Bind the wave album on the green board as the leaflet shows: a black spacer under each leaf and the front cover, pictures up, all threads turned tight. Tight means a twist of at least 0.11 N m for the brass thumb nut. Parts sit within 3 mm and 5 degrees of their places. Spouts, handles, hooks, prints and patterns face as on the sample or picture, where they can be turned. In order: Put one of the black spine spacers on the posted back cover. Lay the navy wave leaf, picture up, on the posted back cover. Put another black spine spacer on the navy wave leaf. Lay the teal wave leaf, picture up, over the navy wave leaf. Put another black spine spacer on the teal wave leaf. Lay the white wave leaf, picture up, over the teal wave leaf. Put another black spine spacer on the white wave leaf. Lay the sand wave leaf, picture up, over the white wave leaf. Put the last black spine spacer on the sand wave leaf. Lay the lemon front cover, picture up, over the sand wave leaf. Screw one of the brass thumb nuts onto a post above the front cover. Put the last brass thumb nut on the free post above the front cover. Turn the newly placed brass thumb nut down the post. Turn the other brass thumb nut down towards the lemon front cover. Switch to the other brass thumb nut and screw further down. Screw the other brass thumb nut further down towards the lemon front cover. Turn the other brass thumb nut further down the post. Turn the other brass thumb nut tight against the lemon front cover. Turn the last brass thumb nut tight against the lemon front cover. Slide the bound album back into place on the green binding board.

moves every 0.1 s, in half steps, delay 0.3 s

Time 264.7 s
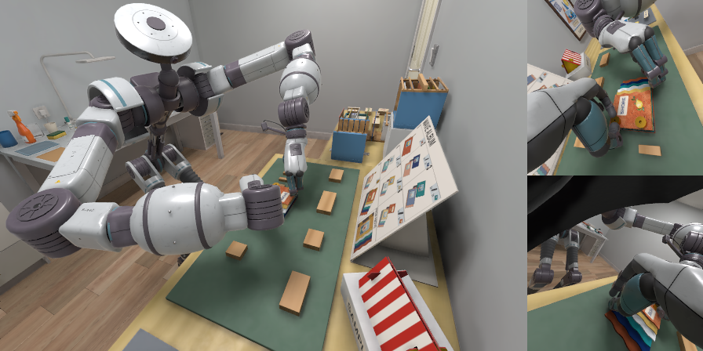C532 R482616398495591542490458590004t522546653i529571655m506570654e383580345 L518616413501600505500495600004t524460634i528427636m509445578e537522541

L499502499501572501500
L497500497501580501500
L496500499501588501500e498550442
L496500499500598500500
L494500500501604499500e487526408
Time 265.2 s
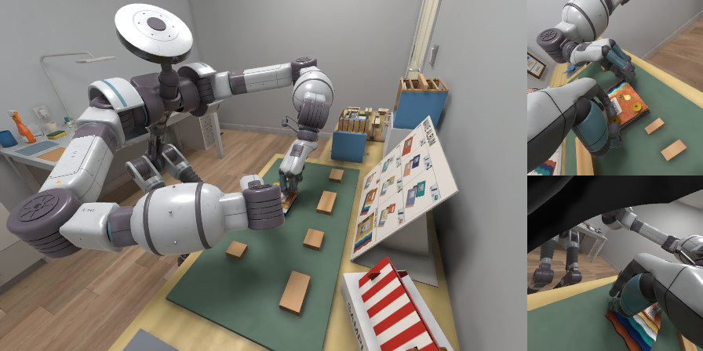C532 R482616398495591542490458590005t521545653i529571655m506570654e383580345 L518616413503600504556495583004t524460634i528427636m509445578e542546541

L494502500503608500500
L494502500503610500500e475504394
L494502500504610499500e471484395
L496502501503610497500t504479489e470474403
L496502501503610497500e468472412
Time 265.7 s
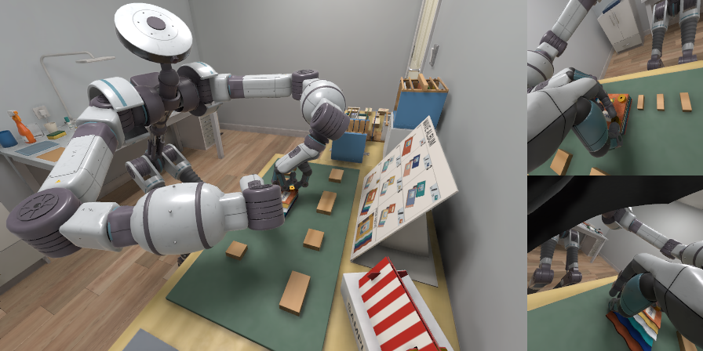C532 R482616398495591542490458590005t521545653i529571655m506570654e383580345 L517616413505600499599495510004t524460633i528427636m509445578e540556522

L496502501501610496500e467440425
L497502503501610496500e464414431
L500502503503610494500e463404444
L500502503503602494500e472434461
L501502501501584496500
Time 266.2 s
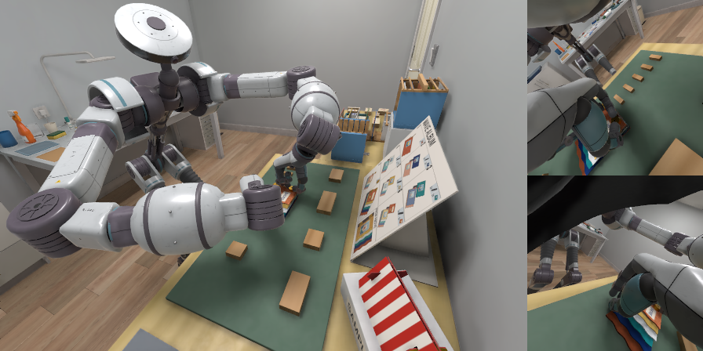C532 R482616398495591542490458590005t521545653i529571655m506570654e383580345 L515616413502600494565494424004t525460633i528427636m509445578e534550501

L503502503501560499500e491478492
L501502501501530499500
L501502499501510496500
L501502499
hold
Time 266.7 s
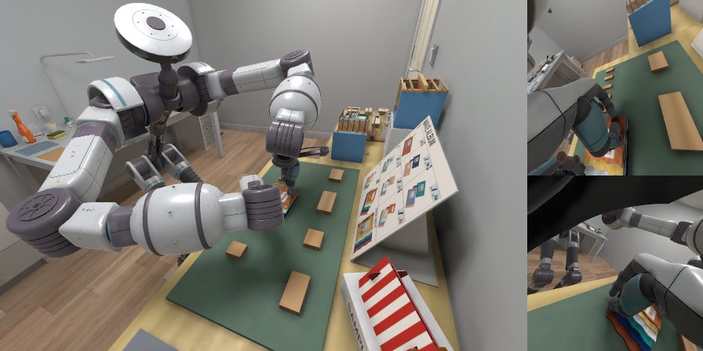C532 R482616398495591542490458590005t521545653i529571655m506570654e383580345 L515616414498600495498495400004t525460633i528427636m509445578e529536493

Lt503486494i502515492
L501500499t500497499i500504499
L501496499500496500500t500501500i500499500
L503490500500488500500
L501486501499476499500t500502500i500499500
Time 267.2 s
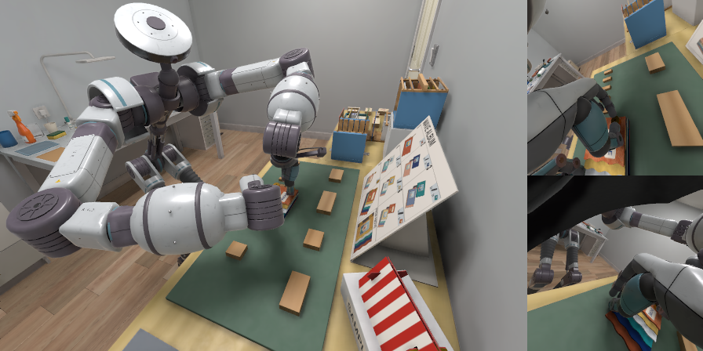C532 R482616398495591542490458590005t521545653i529571655m506570654e383580345 L515616414499600495496495400004t525460633i529427636m509445578e528534492

L500482500494462497500i500498500
Rt501500500 L499484499490444499500t500504500i499495500m500501504e511500523
L497490500489418497500t500506500i498492499m500501508e516498532
L496494501490398496500t500509501i498490499m500501510e521504547
L496496501491390494500t500507500i498492499m500500508e524504555
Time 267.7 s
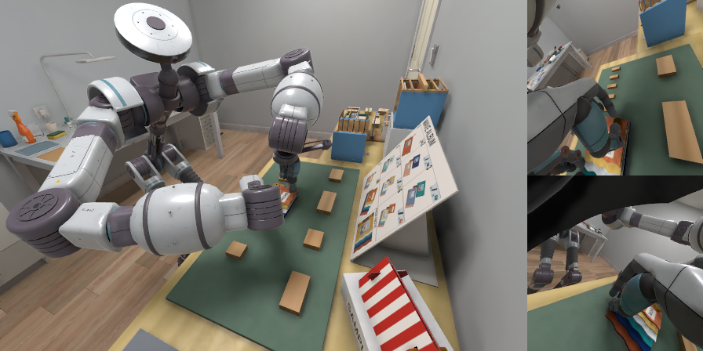C532 R482616398495591542490458590005t521546653i529571655m506570654e383580345 L515613414502600493517492402007t524462633i528425636m509445578e529535494

L496494499490388493500t500503500m500500506e524494564
L493498501491388492500m500500504e523486565
Rt499500500 L493496501494388492500e519480569
L494496503497388494500e514474565
L494498503497388497500e512468571
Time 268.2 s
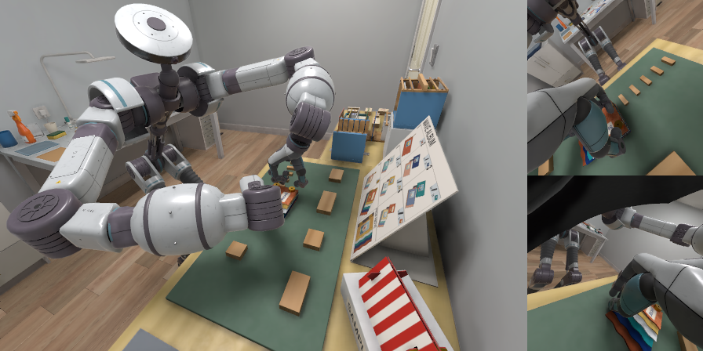C532 R482617398495591542490458590004t522546653i529571655m506570654e383580345 L515612413517598492586482453021t524471634i525413635m509446591e533534505

L494498503497388500500e506458565
L493502507497390500500
L493500507497394500500e492438554
L494502509497400500500e482424541
L494500506497408500500e473416527
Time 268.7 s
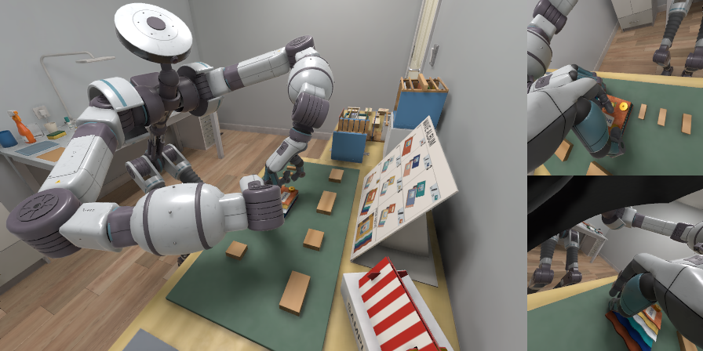C532 R482616398495591542490458590004t521546653i529571655m506570654e383580345 L513611415520597512586477545021t524471634i525413635m509446592e536526521

L494500509497414500500e463408514
L494502509499418499500e452400497
L496502510499422499500e439394479
L496502507499426499500e428392465
L496500507499430499500e426404461
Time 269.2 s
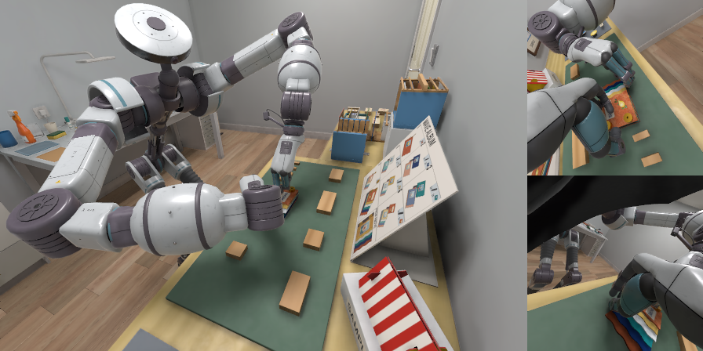C532 R482617398495591542490458590004t521546653i529571655m506570654e383580345 L511611417505597522525477594021t524471634i525413635m509446592e531507529

L496500507500432497500e450440471
L496500510500434497500e479476487
L497500509499436499500e500500497
L496500507499430499500e517522503
L493500507499420499500e531542503
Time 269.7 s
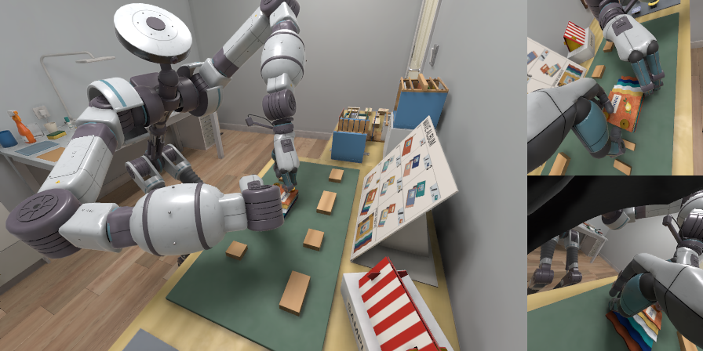C532 R482616398495591542490458590004t521546653i529571655m506570654e383580345 L509611418491597521464477590021t524471634i525413635m509446592e516485522

L492500509499412496500e544564498
L492500509499404493500e548580486
L489502509496396490500e549600467
L487504507497392489500e546618450
L489504506500390489500e524594431
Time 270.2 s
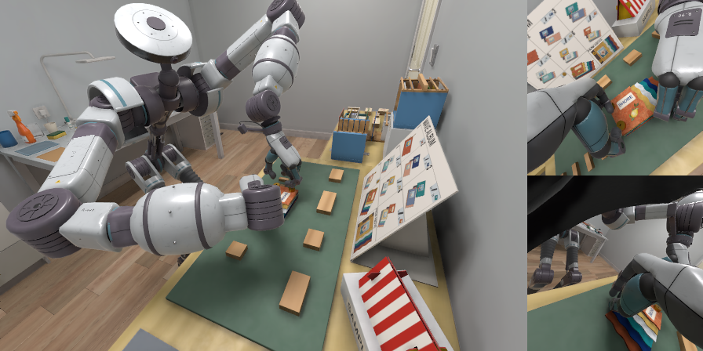C532 R482616398495591542490458590004t521546653i529571655m506570654e383580345 L507611420481598510415479548021t524471634i525413635m509446592e521491523

L489506506506388489500e494550412
L486504503508392489500e471514404
L486506500510410490500e463492415
L492506500510434493500e467492434
L496504501507464496500
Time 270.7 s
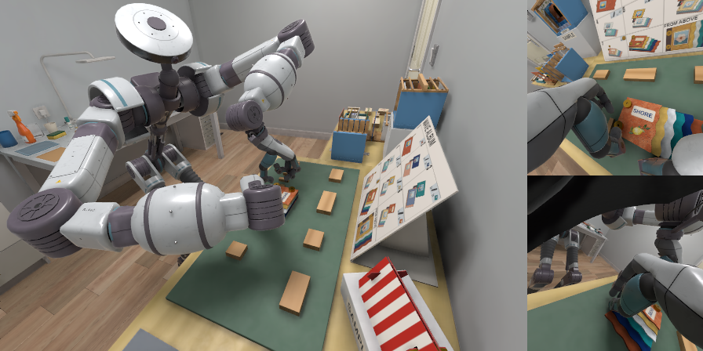C532 R483617398495591542490458590004t521546653i529571655m506570654e383580345 L506612422490599494411488457021t524471634i525413635m509446592e529513510

L499502501504486499500
hold
hold
hold
hold
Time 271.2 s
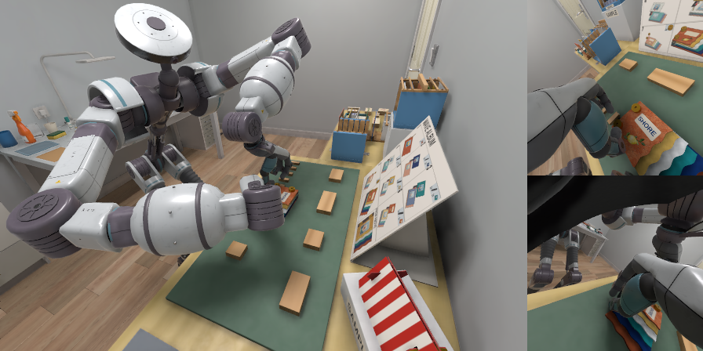C532 R482617398495591542490458590004t521546653i529571655m506570654e383580345 L505612422497600496435495424021t524471634i525413635m509446592e523512497

L500506500t500496499i500503500
L500512500t500495499i501505500
L500516500t500495500
L500516500i501505500
Li500504500
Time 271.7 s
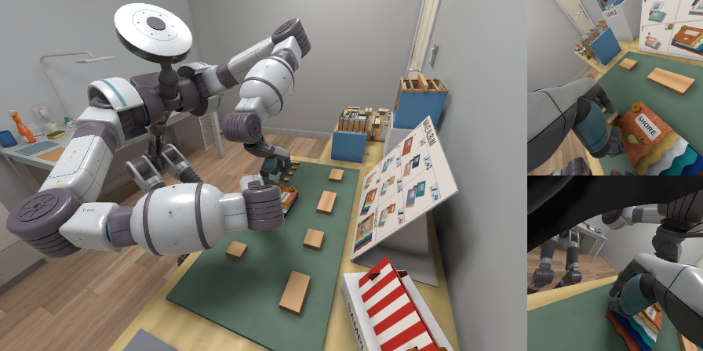C532 R482616398495591542490458590004t521546653i529571655m506570654e383580345 L504613422497600496435495425018t524469633i525415635m509446592e523512497

L501504501t500499500i500504501
Lt500503500i500504501
Li501505500
Li501506500
L500500500500504500500i501506500
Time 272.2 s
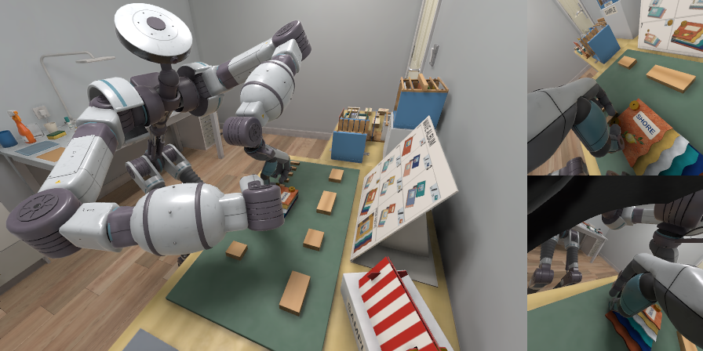C532 R482617398495591542490458590004t521546653i529571655m506570654e383580345 L504616422497600496435495425011t524465633i526422636m509446592e524514496

L500500500500522500500i501505500
L500500500500544500500i501505500e503488517
L503500500500572500500t500498500i500502499
L504500499500594500500t501491497i501507495m500500498e517480556
L504500499499606501500t501483493i502514490m500501496e539510583
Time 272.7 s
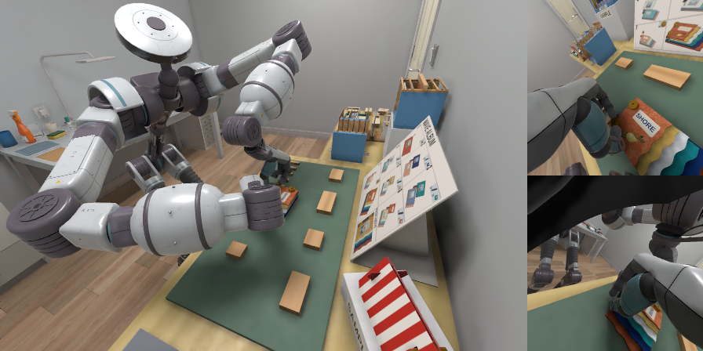C532 R482617398495591542490458590004t521546653i529571655m506570654e383580345 L505616422496600497427495431010t524468633i528429636m509446592e524514497

L504498499497610500500t502479491i504519488
L506500500497610500500m500500496
L504500499497610500500t502478490i499522486m500500496e532514607
L503500497499608501500i503523485m500500496
L501502499499608501500m500500496e523518605
